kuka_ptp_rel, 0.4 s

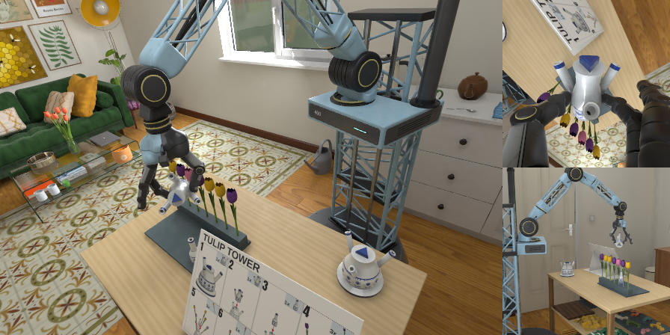R joints 4 36 14 92 -9 53 32, 773 75 348, 0 1 -100, 95 -32 0, 49, tips 0 -37 175, 30 97 176, 0 36 178, -30 97 176. Torso joints 570. Base. Camera 858 709 776, -37 -76 -54, -86 50 -11

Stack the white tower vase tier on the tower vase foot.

PTP_REL {A1 -0.11, A2 -0.42, A3 -0.07, A4 0.45, A5 -0.07, A6 -0.15, A7 0.18}
GRIP(34.5)
SET_base({forward -15.7, left 0.0, turn_left -0.01})
